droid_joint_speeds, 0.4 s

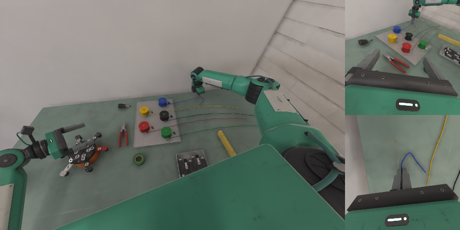R joints 74 43 -88 63 -108 80 111, 710 -452 33, 0 -21 -98, -100 -2 1, 2. L joints 1 36 7 118 96 -69 131, 511 248 189, 39 -87 -30, -91 -41 1, 110. Torso joints 655. Base. Head -20 50. Camera 127 -26 641, 60 -22 -77, -34 -94 0

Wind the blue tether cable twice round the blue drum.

[-0.01, 0.05, 0.01, -0.01, 0.01, -0.02, -0.06, 1.00, 0.00, 0.00, 0.00, 0.00, 0.00, 0.00, 0.00, 0.00, 0.000, 0.000, 0.000, 0.000, 0.00, 0.00]
